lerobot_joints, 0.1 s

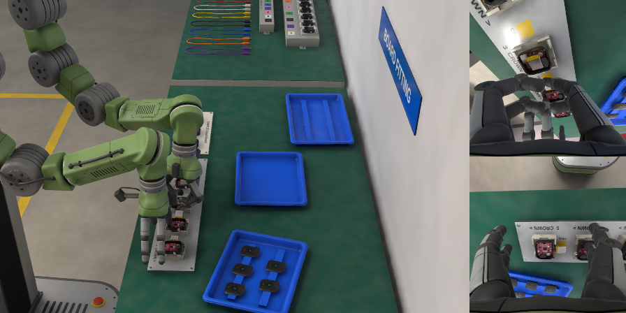R joints 0 -24 69 67 119 146 26, 457 -211 848, 1 -4 -100, -8 100 -5, 126, tips 18 -74 147, 18 74 147, -18 74 146, -18 -74 147. L joints -28 8 44 57 143 135 -35, 489 -81 842, -6 -21 -97, 96 -28 0, 0, tips 1 -3 146, 18 -11 108, -18 -11 108, -18 12 108. Torso joints 678. Base. Camera 775 -1388 1883, -9 83 -55, 99 11 0
{"right_j1.pos": 0.4, "right_j2.pos": -23.6, "right_j3.pos": 68.8, "right_j4.pos": 67.2, "right_j5.pos": 118.9, "right_j6.pos": 145.8, "right_j7.pos": 25.5, "right_grip.pos": 100, "right_thumb_x.pos": 18.4, "right_thumb_y.pos": -73.9, "right_thumb_z.pos": 146.6, "right_index_x.pos": 18.4, "right_index_y.pos": 73.7, "right_index_z.pos": 146.7, "right_middle_x.pos": -18.4, "right_middle_y.pos": 74.3, "right_middle_z.pos": 146.3, "right_ring_x.pos": -18.4, "right_ring_y.pos": -73.7, "right_ring_z.pos": 146.7, "left_j1.pos": -28.0, "left_j2.pos": 8.4, "left_j3.pos": 43.6, "left_j4.pos": 57.1, "left_j5.pos": 142.9, "left_j6.pos": 134.7, "left_j7.pos": -34.6, "left_grip.pos": 0, "left_thumb_x.pos": 1.4, "left_thumb_y.pos": -2.7, "left_thumb_z.pos": 145.9, "left_index_x.pos": 18.4, "left_index_y.pos": -11.4, "left_index_z.pos": 108.2, "left_middle_x.pos": -18.4, "left_middle_y.pos": -11.2, "left_middle_z.pos": 108.2, "left_ring_x.pos": -18.4, "left_ring_y.pos": 11.5, "left_ring_z.pos": 108.1, "t1.pos": 677.6, "forward.pos": 0.0, "left.pos": 0.0, "turn_left.pos": 0.0}

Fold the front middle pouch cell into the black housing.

{"right_j1.pos": 0.2, "right_j2.pos": -23.6, "right_j3.pos": 68.5, "right_j4.pos": 67.1, "right_j5.pos": 118.6, "right_j6.pos": 145.5, "right_j7.pos": 25.8, "right_grip.pos": 100, "right_thumb_x.pos": 18.4, "right_thumb_y.pos": -73.8, "right_thumb_z.pos": 146.7, "right_index_x.pos": 18.4, "right_index_y.pos": 73.6, "right_index_z.pos": 146.7, "right_middle_x.pos": -18.4, "right_middle_y.pos": 73.0, "right_middle_z.pos": 146.7, "right_ring_x.pos": -18.4, "right_ring_y.pos": -73.6, "right_ring_z.pos": 146.7, "left_j1.pos": -28.9, "left_j2.pos": 9.9, "left_j3.pos": 43.6, "left_j4.pos": 56.2, "left_j5.pos": 142.6, "left_j6.pos": 135.4, "left_j7.pos": -34.1, "left_grip.pos": 0, "left_thumb_x.pos": -0.7, "left_thumb_y.pos": 0.8, "left_thumb_z.pos": 147.1, "left_index_x.pos": 18.4, "left_index_y.pos": -11.5, "left_index_z.pos": 108.4, "left_middle_x.pos": -18.4, "left_middle_y.pos": -11.1, "left_middle_z.pos": 107.9, "left_ring_x.pos": -18.4, "left_ring_y.pos": 11.6, "left_ring_z.pos": 108.1, "t1.pos": 677.4, "forward.pos": 0.0, "left.pos": 0.0, "turn_left.pos": 0.0}
